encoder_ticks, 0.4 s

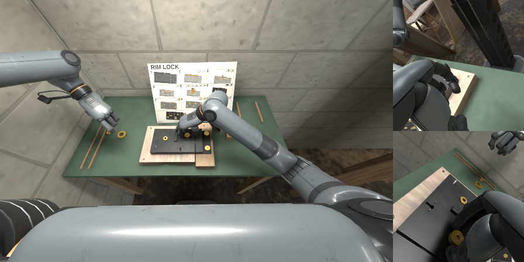R joints 27 29 -42 116 61 -76 -29, 442 35 929, 1 5 -100, -1 100 5, 25, tips 17 26 123, 25 67 124, 6 68 124, -13 40 66. L joints 98 90 -113 101 143 -79 -113, 438 354 1008, 0 0 -100, 56 83 0, 20, tips 17 -21 107, 26 -72 109, 6 -43 74, -13 -40 66. Torso joints 711. Base. Camera 119 -1 1453, 55 -1 -84, -1 -100 0
2354,2374,1575,3373,2748,1185,1723,25,17,26,123,25,67,124,6,68,124,-13,40,66,3163,3077,763,3197,3672,1147,757,20,17,-21,107,26,-72,109,6,-43,74,-13,-40,66,711,0,0,2048

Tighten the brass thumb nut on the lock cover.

2356,2371,1573,3371,2746,1186,1724,21,17,29,123,25,65,124,6,64,124,-13,40,67,3162,3077,763,3197,3672,1147,757,21,17,-21,107,26,-72,109,6,-43,75,-13,-41,66,711,0,0,2048
